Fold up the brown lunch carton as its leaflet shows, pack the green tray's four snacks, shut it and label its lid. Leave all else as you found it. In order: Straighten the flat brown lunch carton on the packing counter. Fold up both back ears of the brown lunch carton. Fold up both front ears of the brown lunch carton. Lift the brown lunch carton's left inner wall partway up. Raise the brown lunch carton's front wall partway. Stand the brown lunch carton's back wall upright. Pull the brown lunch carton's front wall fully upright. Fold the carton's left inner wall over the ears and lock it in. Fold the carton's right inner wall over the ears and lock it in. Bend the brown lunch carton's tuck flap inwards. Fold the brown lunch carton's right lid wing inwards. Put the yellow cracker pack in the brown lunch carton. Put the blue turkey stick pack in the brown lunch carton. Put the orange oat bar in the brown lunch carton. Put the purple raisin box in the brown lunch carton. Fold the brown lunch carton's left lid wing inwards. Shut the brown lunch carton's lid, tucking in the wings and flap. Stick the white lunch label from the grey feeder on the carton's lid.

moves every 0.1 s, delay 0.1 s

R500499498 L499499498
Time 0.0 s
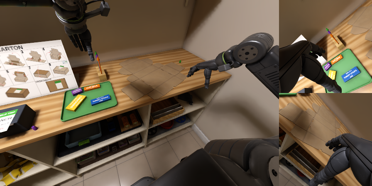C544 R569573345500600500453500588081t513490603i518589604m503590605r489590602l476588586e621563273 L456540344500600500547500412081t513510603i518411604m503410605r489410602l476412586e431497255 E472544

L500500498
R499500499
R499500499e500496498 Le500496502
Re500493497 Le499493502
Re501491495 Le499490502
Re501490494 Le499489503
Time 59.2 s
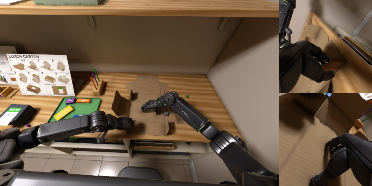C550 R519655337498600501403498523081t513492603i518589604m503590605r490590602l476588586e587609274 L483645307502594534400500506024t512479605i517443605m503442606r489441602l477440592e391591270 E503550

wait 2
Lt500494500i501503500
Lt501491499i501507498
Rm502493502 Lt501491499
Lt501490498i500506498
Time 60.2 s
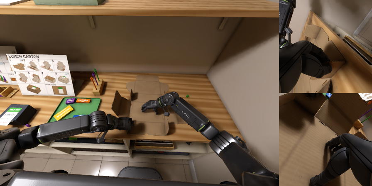C550 R519655337498600501403497523081t513492603i518589604m503590605r490590602l476588586e587609274 L483645308502594534400500506005t514465604i518452603m503442606r489441602l477440592e391591270 E503550

Lt502488495
Lt501488495
Lt501488495
Lt500488495
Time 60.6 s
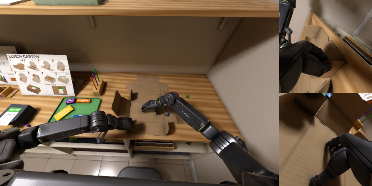C550 R519655337498600501403497523081t513492603i518589604m503590605r490590602l476588586e587609274 L483645308502594534400500506003t514461603i518450604m503442606r489441602l477440592e391591270 E503550

Lt500488495
hold
hold
L501497502499500501500
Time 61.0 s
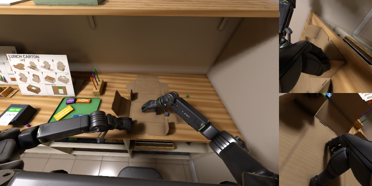C550 R519655337498600501403497523081t513492603i518589604m503590605r490590602l476588586e587609274 L483645308502594534400500506002t513460602i518449604m503442606r489441602l477440592e391591270 E503550

L501494505498500502500
L502490509497500503500
L502488512497500503500
L502487516496500503500
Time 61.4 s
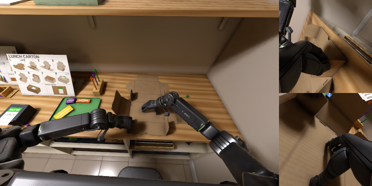C550 R519655337498600501403497523081t513492603i518589604m503590605r490590602l476588586e587609274 L483643309500595532400498506002t514460602i518449604m503442606r489441602l477440592e393591273 E503550

L502487518496500504500
L503487521495500505500e511494522
L504489524495500505500e513494523
Rm503493502 L503492526495499505500
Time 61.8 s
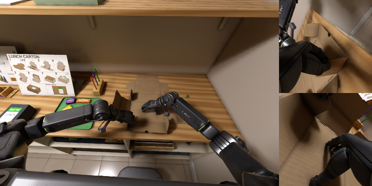C550 R519655337498600501403497523081t513492603i518589604m503590605r490590602l476588586e587609274 L484639315495596526400493506002t514459602i518449604m503442606r489441602l477440592e396589280 E503550

L503495527495499505500
L502499527495499505500
L502503527495499505500
L501507526495499505500
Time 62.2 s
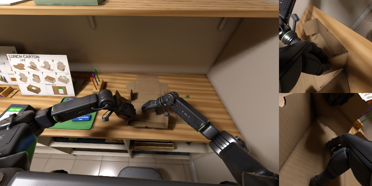C550 R519655337498600501403497523081t513492603i518589604m503590605r490590602l476588586e586609274 L485638324489597520401488506001t514459602i518449604m503442606r489441602l477440592e402588287 E503550

L501510524495499505500
L501512521496499505500
Rm502492502 L501514519496499505500
L500514515497499504500
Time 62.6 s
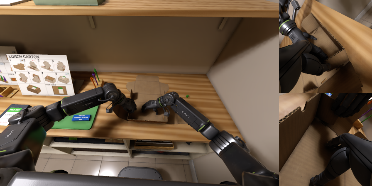C550 R519655337498600501403497523081t513492603i518589604m504590605r490590602l476588586e586609274 L485640332483598514402483506001t513459602i518449604m503442606r489441602l477440592e408589291 E503550

L500514513497499503500
L500511508
hold
L499504501500500501500
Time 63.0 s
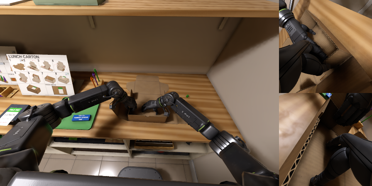C550 R519655337498600501403497523081t513492603i518589604m503590605r490590602l476588586e586609274 L485644336481598510402480506002t513460602i518449604m503442606r489441602l477440592e411590293 E503550

hold
R501507498
Lt500498498
Rm503492502 Lt500500498
Lt500499499i500505499
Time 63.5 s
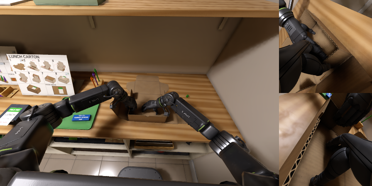C550 R519655337498600501403498523081t513492603i518589604m503590605r490590602l476588586e586609274 L485644336480597510402480506003t513461602i518450603m503442606r489441602l477440592e411590294 E503550

L499500500t500498500i500499500
L499494500t500497500i500497501m500499500r500499500l500499500
L499486500t500498500i500496501m500498500r500498500l500498500
L500477502t500500499i500497500m500497500r500497500l500497500
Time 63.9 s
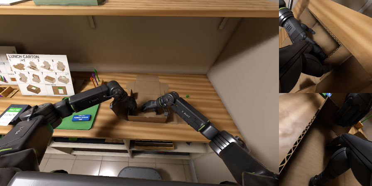C550 R519655337498600501403497523081t514492603i518589604m504590605r490590602l476588586e586609274 L485643336480597510402479506005t513462603i518448604m503442606r489441602l477440592e411589293 E503550

L501468507501500499500t500503500i500497500m500497500r500497500l500496500
Rm502492502 L502465518502500497500t500514501i500494501m500496500r500496500l500496500
Rt499501500 L502469534503500495500t500515502m500499500r500498500l500498500
L502477548505500493500i500497501m500501500r500501500l500501500
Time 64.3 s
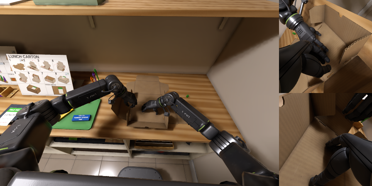C550 R519655337498600501403498523081t514492603i518589604m504590605r490590602l476588586e586609274 L485632340482598512402481506015t513468603i518443605m503438606r489437602l477435592e412585296 E503550

Rm501492502 L502487556506501491500t500507501i499500501m500504500r500503500l500503500
Rt498501501 L502497556506501491500r500504500l500504500
L501506554506501491500t500502500m500503500r500504500l500504500
L501514549506500492500
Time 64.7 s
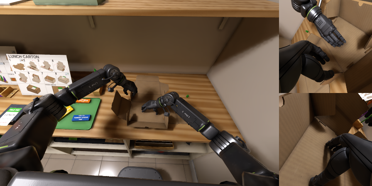C550 R519655337498600501403497523081t513492603i518589604m504589605r490590602l476588586e586609273 L487628359492598517401491506024t513478604i517442606m503441606r489440602l476438592e419584301 E503550

L501521544506500493500t500501500
L501524535505500495500
L500526521504500497500
L500526509
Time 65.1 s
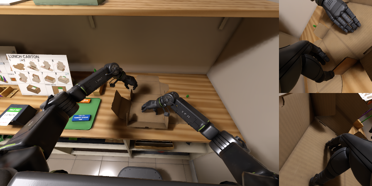C550 R519655337498600501403498523081t513492603i518589604m503589605r490590602l476588586e586609273 L487635374501597523400499506024t513479604i517442606m503442606r489442602l476440592e429586304 E503550

L499526501
L500521499
L500513499
hold
